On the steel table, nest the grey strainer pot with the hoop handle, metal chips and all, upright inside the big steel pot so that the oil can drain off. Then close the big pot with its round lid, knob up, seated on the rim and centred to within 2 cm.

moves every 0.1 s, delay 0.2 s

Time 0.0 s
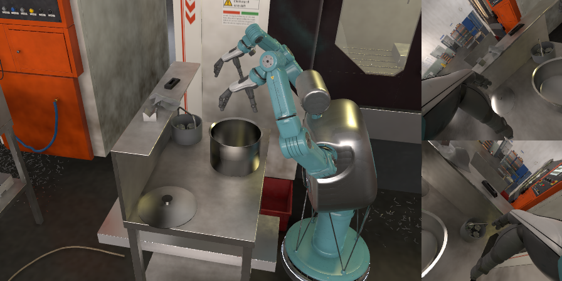C535 R520692659500600500402500521096t515488623i521606624m504606625e586686697 L524677558500600500598500479096t515512623i521394624m504394625e569687516

hold
R497508501500497502500t500506501i500494501m500494500
R492520503501493505500t500511501i500489501m500488500
R487530506501491508500t500511501i500488501m500488500
R485534507501489509500t500512500i500488500m500488500
R483535507500488510500t500512500i500489500m500488500
R482535507499488510500t500512500i500489500m500488500e500527530
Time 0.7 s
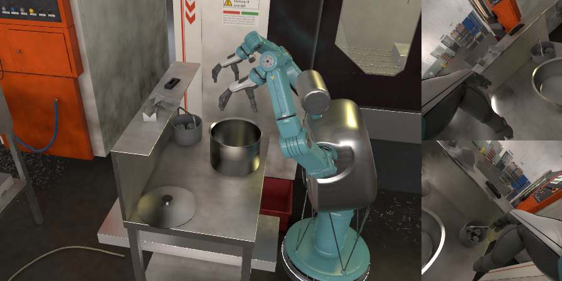C535 R516701661492600501401491511080t515499624i521594626m504595625e585691704 L524677558500600500598500479096t515512623i521394624m504394625e569687516

R480535507499488510500t500502500i500500499m500499500e501527527
R479534507499487510500t500506500i500497500m500499500
R477533507499487510500t500501500i500497500m500497500
R475531508498488509500t500504500i500494500
R472528508497488509500t500503500m500495500
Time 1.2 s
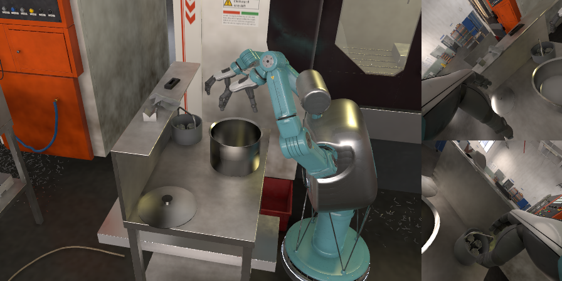C535 R505720664474596497404473488059t515511624i521584625m504585625e585705719 L524677558500600500598500479096t515512623i521394624m504394625e569687516

R470526508497488510500t500504500m500499500
R469524509497488510500t500509499i500495499m500498499
R467522508496488509500t500501500i500499500m500499500e495523503
R465519508496490508500i500501500
R464515507498493506500
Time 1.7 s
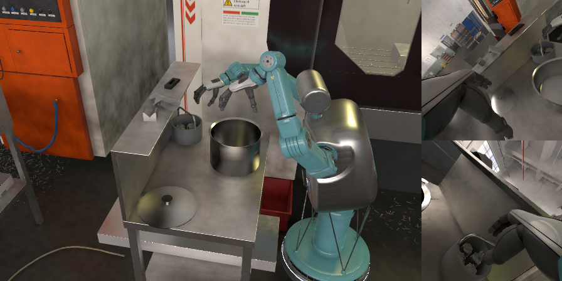C535 R489733668460590485415457469045t515518624i521577625m504580625e584721726 L524677558500600500598500479096t515512623i521394624m504394625e569687516

R467511506499496504500t500498500
R473506504
R483504503
R493501501
hold
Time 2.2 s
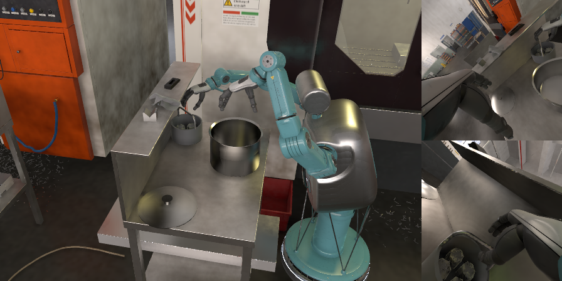C535 R472739672455587479422450463049t515515624i521579625m504579625e576729721 L524677558500600500598500479096t515512623i521394624m504394625e569687516

hold
R499502500t500501500m500499500
R495510497t500506500i500494500m500494500
R490519494t500505500i500495500m500495500
R488523493t500505500m500495500
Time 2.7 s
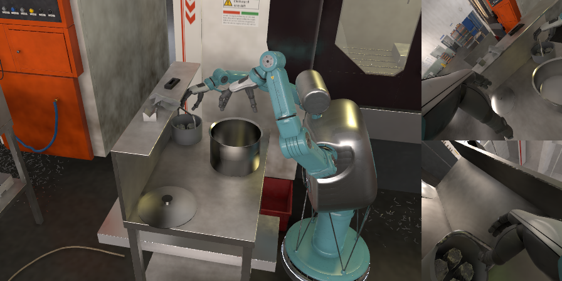C535 R471740672454586479422450463049t515515624i521579625m504579625e575730719 L524677558500600500598500479096t515512623i521394624m504394625e569687516

R490521494t500504500i500496500m500495500
R494512497t500504500i500496500m500495500
Rt500504500i500496500m500495500
Rt500504500i500496500m500495500
Rt500504500i500496500m500495500
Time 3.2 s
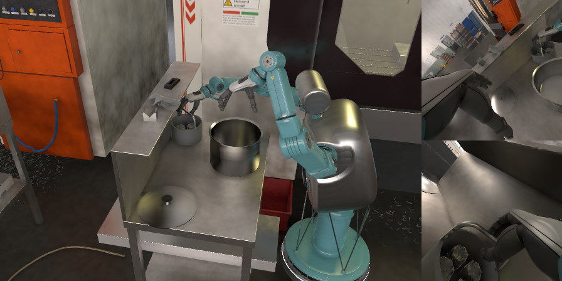C535 R466749669455587479422450463033t515522624i521571625m504570625e572734716 L524677558500600500598500479096t515512623i521394624m504394625e569687516

R500500500t500504500i500496500m500495500
Rt500504500i500496500m500495500
Rt500505500i500496500m500495500
Rt500505500i500496500m500495500
Rt500505500i500496500m500495500
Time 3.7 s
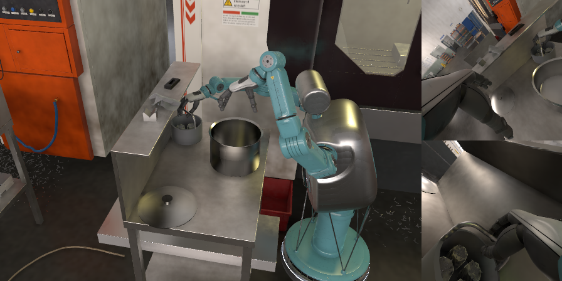C535 R466749669454586479422450463021t515528624i521565625m504563625e572734716 L524677558500600500598500479096t515512623i521394624m504394625e569687516

Rt500505500i500496500m500495500
Rt500505500i500496500m500494500
Rt500505500i500496500m500494500
Rt499505500i500496501m500495500
Rt499505500i500496501
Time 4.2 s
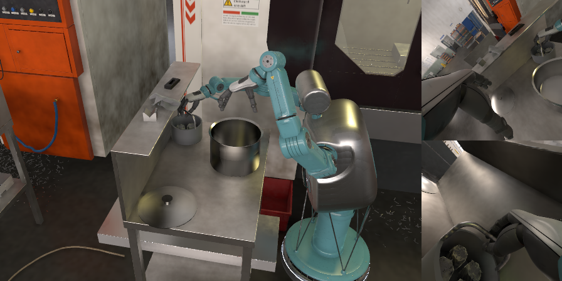C535 R466749669454586479422450463007t516535625i521559625m504555626e572734716 L524677558500600500598500479096t515512623i521394624m504394625e569687516

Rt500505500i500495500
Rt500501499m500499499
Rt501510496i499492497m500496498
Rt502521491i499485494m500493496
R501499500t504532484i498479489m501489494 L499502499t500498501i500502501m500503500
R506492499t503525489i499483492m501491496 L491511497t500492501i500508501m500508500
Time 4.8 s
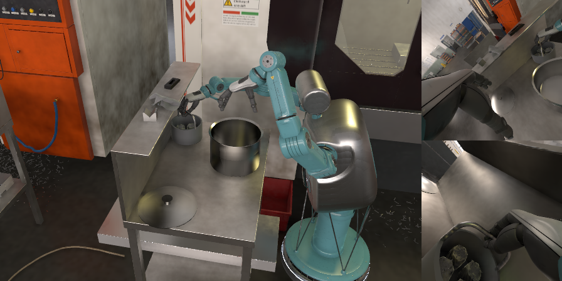C535 R466749669454586479422450463000t515541624i521553625m504550625e572734716 L524677558500600500598500479096t515512623i521394624m504394625e569687516

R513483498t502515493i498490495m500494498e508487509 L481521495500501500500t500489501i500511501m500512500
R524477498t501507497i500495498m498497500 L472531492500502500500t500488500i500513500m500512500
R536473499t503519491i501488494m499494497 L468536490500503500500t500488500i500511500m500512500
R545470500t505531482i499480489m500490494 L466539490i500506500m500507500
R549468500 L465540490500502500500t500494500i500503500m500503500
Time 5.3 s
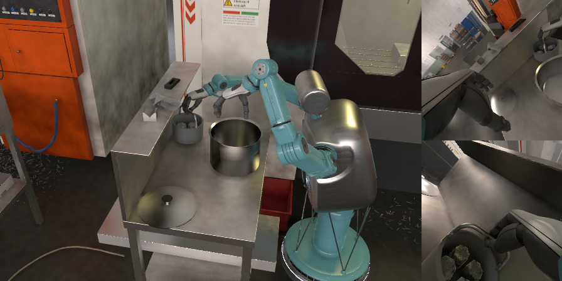C535 R472745668454587479422450463000t515543623i520551625m504547625e575731720 L516685556500600500598500478080t515501624i521406626m504405625e566692512

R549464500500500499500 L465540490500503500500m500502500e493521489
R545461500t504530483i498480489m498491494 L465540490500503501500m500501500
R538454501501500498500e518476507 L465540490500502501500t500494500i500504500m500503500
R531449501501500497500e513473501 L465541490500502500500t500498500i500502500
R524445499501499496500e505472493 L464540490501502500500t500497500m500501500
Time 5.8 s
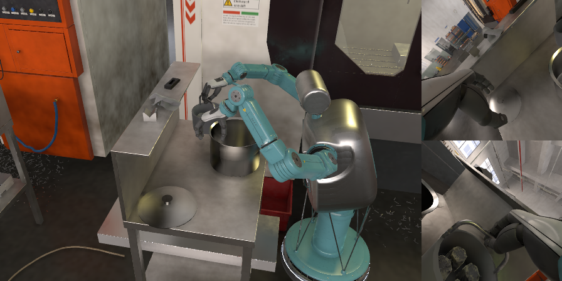C535 R496728668454587479421450464000t516544623i521551624m507546624e589724731 L498706551500600500596500473064t515492624i521413625m504413625e560704506

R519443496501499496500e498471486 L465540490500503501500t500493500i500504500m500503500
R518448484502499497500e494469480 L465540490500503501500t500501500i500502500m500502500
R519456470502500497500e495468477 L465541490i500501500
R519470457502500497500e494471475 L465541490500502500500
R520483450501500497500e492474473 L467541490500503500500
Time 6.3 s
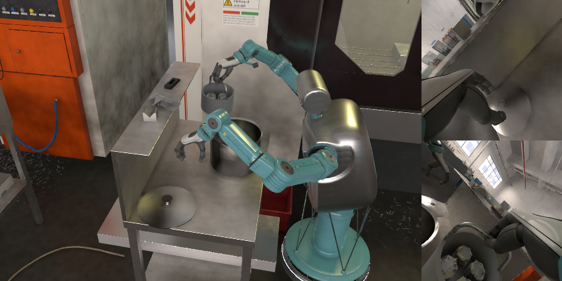C535 R508702666460589481419455462000t515545622i521551624m505545624e591709727 L479728547500600500595500469054t516486624i521417625m504416625e555714506

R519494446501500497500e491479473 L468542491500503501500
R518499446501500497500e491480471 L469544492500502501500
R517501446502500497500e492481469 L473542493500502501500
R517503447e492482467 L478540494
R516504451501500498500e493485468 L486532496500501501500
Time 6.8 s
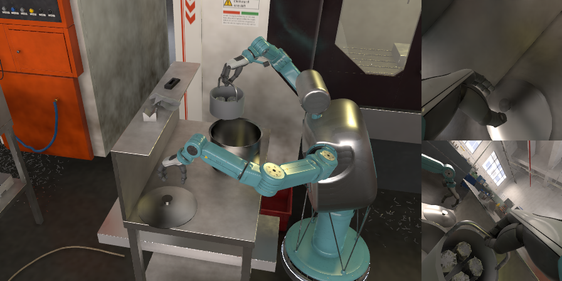C535 R518695640465592483417461461000t515545622i521551624m505545624e587696713 L461750542501600500593499465058t515490624i521417625m504416625e548723511

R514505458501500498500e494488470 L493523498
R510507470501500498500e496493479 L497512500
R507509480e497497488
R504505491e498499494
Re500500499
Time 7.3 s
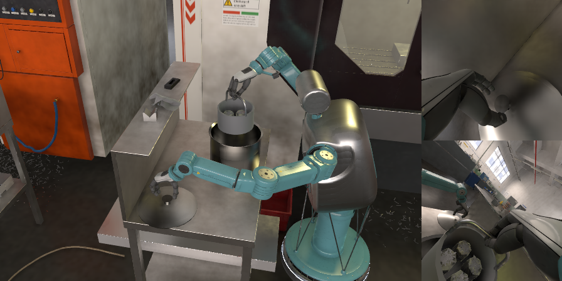C535 R524698616468594486415465460000t515545622i521551624m505545624e583689697 L454765540500600500593500463058t515490624i521417625m504416625e544729514

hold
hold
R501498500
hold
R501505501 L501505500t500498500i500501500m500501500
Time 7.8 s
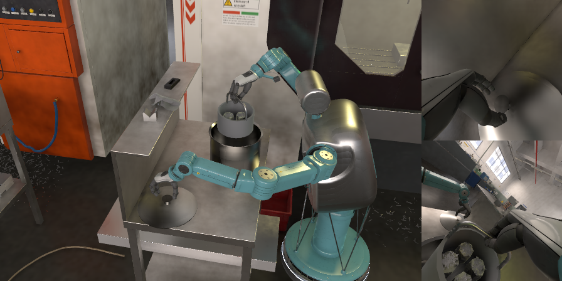C535 R525700614469594486415465460000t515545622i521551624m505545624e582689696 L454765540500600500593500463058t515490624i521417625m504416625e544729514

R501516504 L501513500t500493500i500504500m500502500
R501530505 L500519500t500495500i500505500m500505500
R501541505500500499500e495513514 L500520500t500491500i500509500m500510500
R502549503e494515514 L500514499t500489500i500512500m500512500
R502551502e492517511 L501506499t500490500i500512500m500512500
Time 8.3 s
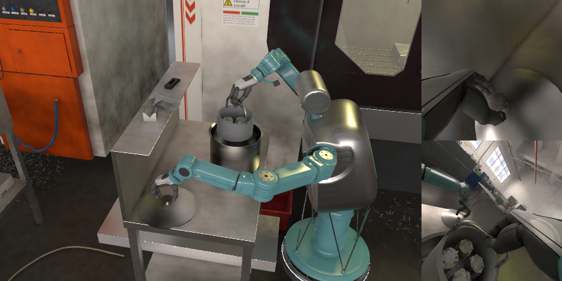C535 R525707615468594486415465460000t515545622i521551624m505545624e581692699 L454770540500600500593500463051t515485624i521420625m504418625e545731513

R501552501e490519508 Lt500491500i500505500m500505500
R500551500e490518505 Lt500503500i500504500m500505500
R501545499 Lt500499499i500502499m500500499
R501536500i498479489 Lt500495498i500505498m500501499
R501525500 Lt501489498i500506498m500501499
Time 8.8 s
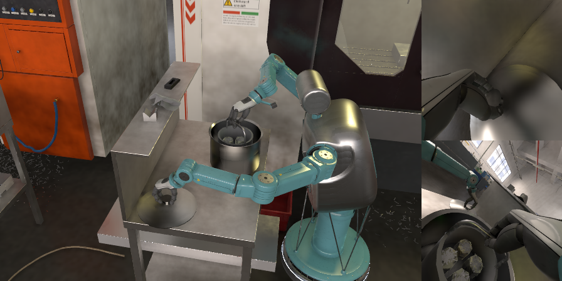C535 R526735616469594485415466460000t515545622i521551624m505545624e577701705 L454774540500600500593500463028t515475625i521432626m504432625e545733513

R501516500
R501510500t502516493i498489495m500496497 Li500507499m500503499
R500508500t500499500i499500500m500499500
R500506501i500501500m500501500 Li499509499m500502500
Rt500498500i501500499m500502500 Lt500492498m500502500
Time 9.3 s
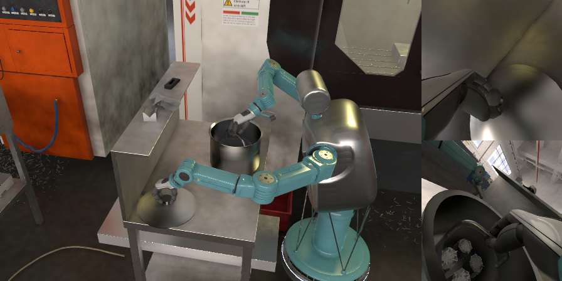C535 R526748615469594485415465460000t515545622i521551625m506546624e573708705 L454774540500600500593500463024t516473624i521434625m504434624e545733513

Rt499491501i500507500m500512501
Rt499484501i500513500m500517501
Rt499479502i500517501m500521502
Rt500486501m499516501
Ri500507500
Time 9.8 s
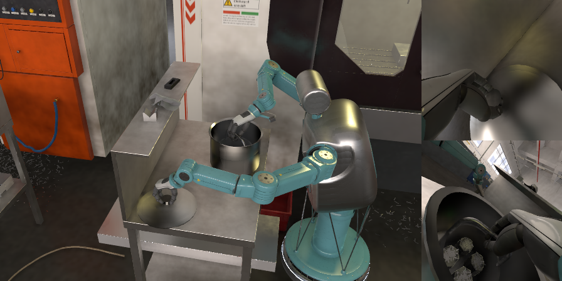C535 R526750616469594486415466460005t515537623i521559625m506556625e573708705 L454774540500600500593500463023t515474624i521434625m504437624e545733513

Rt500497500m499504500
hold
hold
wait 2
R504490501 L501489500
R508478504e510486504 L501478501
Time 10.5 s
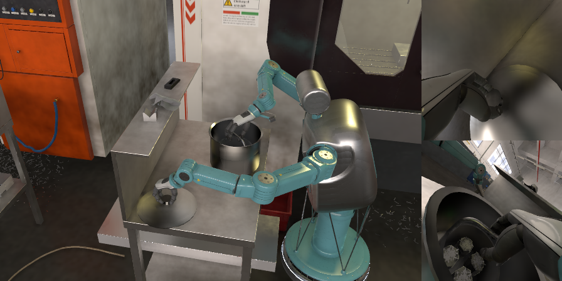C535 R526750616469594486415466460034t515522624i521572625m505571626e573708705 L454774540500600500593500463023t515474624i521434625m504437624e545733513

R513464507e516479506 L502466502500501500500
R515456511e520478509 L505460505500502500500
R516458522e524485520 L512457513500503500500
R517465535e529493531 L520457522500504500500
R515477546e531504539 L526459527500504500500t502491498i500509497
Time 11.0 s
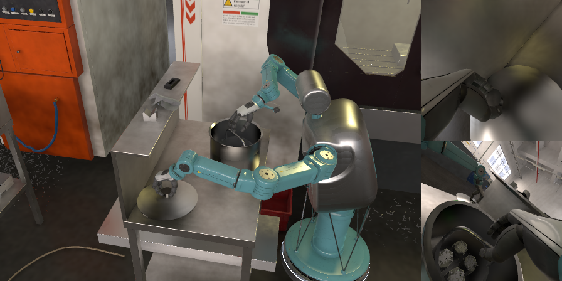C535 R530736618469594486415466460034t515522624i521572625m505571626e579701708 L455762541500600500592500462023t514473624i521434626m504437624e545728514

R513488552e533513542 L528461529500504499500
R511496555e536520544 L528463530500505499500
R510499556 L529463531500505500500
R510500555 L529463531500505500500
R510501555 L529463530500504499500
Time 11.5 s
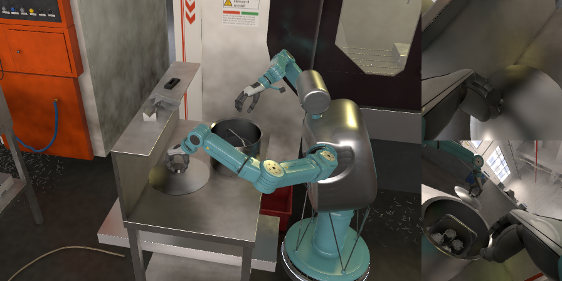C535 R538725642469594485415466460034t515522624i521572625m505571626e596704727 L468741554500600500589500455022t515473624i521435625m504437624e548719512

R509501554 L530465532500505499500e504480508
R509500551 L531469533500505500500
R507500541 L534477535500505500500
R505501530e524511508 L536485538501504499500
R503501516 L537493539500504499500
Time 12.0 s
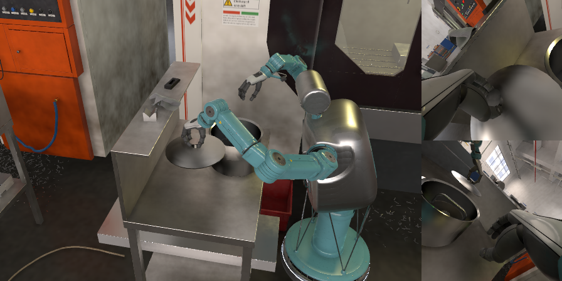C535 R544726670469594485415466460034t515522624i521572625m505571626e617719742 L484723571500600499585500447022t515473623i521435625m504437624e550710515

L537496540500505500500
L538499541500505500500e500489510
L538500540501505499500t503492498e500489511
L538499540501505499500e498490514
L536501539500504500500e498489516
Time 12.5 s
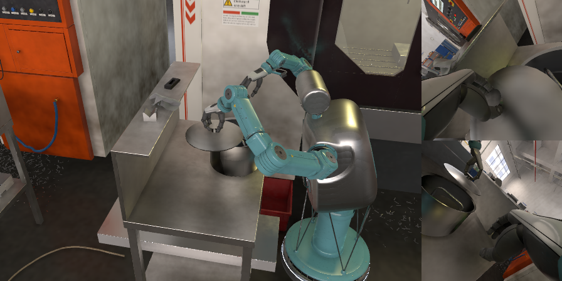C535 R546726678469594485415466460034t515522624i521572625m505571626e623722744 L504719591500600499581500441022t515473623i521435625m504437624e551705519

L533502535500504500500e499489515
L529504530500504499500
R500500500 L521507522501503499500
L514509515501502500500
L507505507
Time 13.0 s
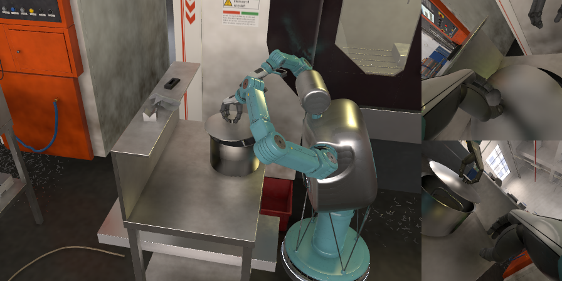C535 R546726678469594486415466460034t515522624i521572625m505571626e623722744 L523720610500600499576500435022t516473623i521435625m504437624e550699527

L502501502
hold
hold
hold
Lt500492499
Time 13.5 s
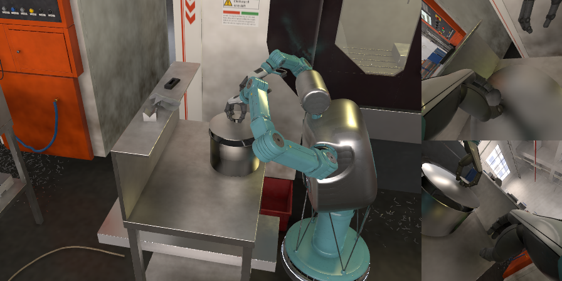C535 R546726678469594486415466460034t515522624i521572625m505571626e623722744 L526722614500600500575500433022t516473623i521435625m504437624e549699528

L500500500
hold
hold
hold
L500506498
